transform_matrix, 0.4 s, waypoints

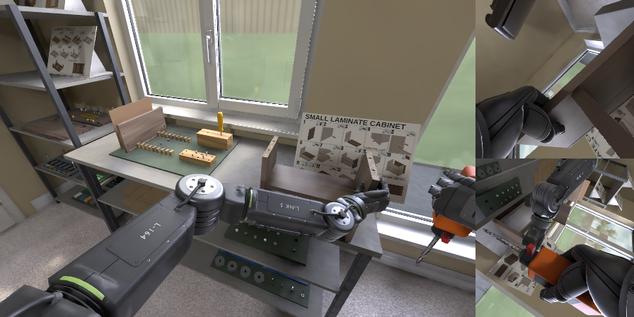R 507 -216 1051, 84 -41 -34, 42 91 -5, 28, tips 13 16 106, 22 66 109, 4 48 100, -10 47 98, -28 70 93. L 669 -132 931, 100 3 2, -3 100 0, 9, tips 12 -26 104, 17 -48 105, 2 -48 105, -11 -46 102, -25 -48 92. Base. Head 23 32. Camera 134 34 1292, 78 33 -53, 38 -92 0
right matrix: -0.331 0.422 0.844 0.507 0.105 0.905 -0.412 -0.216 -0.938 -0.048 -0.344 1.051; gripper: 0.028; thumb: 0.013 0.016 0.106; index: 0.022 0.066 0.109; middle: 0.004 0.048 0.100; ring: -0.010 0.047 0.098; little: -0.028 0.070 0.093
left matrix: 0.025 -0.030 0.999 0.669 0.001 1.000 0.030 -0.132 -1.000 0.000 0.025 0.931; gripper: 0.009; thumb: 0.012 -0.026 0.104; index: 0.017 -0.048 0.105; middle: 0.002 -0.048 0.105; ring: -0.011 -0.046 0.102; little: -0.025 -0.048 0.092
base: 0.000 0.000 0.000
head: 0.394 0.559

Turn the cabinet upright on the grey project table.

right matrix: -0.334 0.422 0.843 0.509 0.107 0.905 -0.411 -0.218 -0.936 -0.047 -0.348 1.050; gripper: 0.014; thumb: 0.011 0.041 0.102; index: 0.020 0.050 0.108; middle: 0.004 0.035 0.092; ring: -0.009 0.036 0.092; little: -0.028 0.071 0.093
left matrix: 0.039 -0.040 0.998 0.671 -0.010 0.999 0.040 -0.122 -0.999 -0.012 0.039 0.929; gripper: 0.000; thumb: 0.019 -0.073 0.070; index: 0.017 -0.020 0.088; middle: 0.005 -0.032 0.095; ring: -0.010 -0.043 0.101; little: -0.022 -0.042 0.090
base: 0.000 0.000 -0.002
